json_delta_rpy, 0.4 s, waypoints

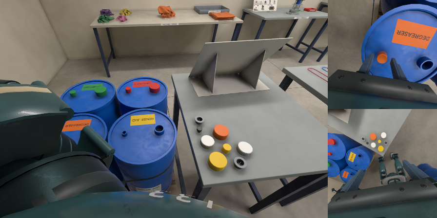R 414 46 478, 0 0 -100, 0 -100 0, 110. L 62 607 40, 0 0 -100, 70 -72 0, 48. Base. Head 40 44. Camera 92 53 499, 55 46 -69, 64 -77 0

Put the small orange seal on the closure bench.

{"right": {"position": {"x": -0.2, "y": 0.1, "z": 0.1}}, "left": {"position": {"x": 0.0, "y": 0.0, "z": -16.0}, "rotation": {"roll": -0.1, "pitch": 0.3, "yaw": 0.2}, "grip": 0.05}, "base": {"forward": -0.2, "left": 0.1, "turn_left": 0.0}, "head": {"pan": -0.5, "tilt": -0.3}}
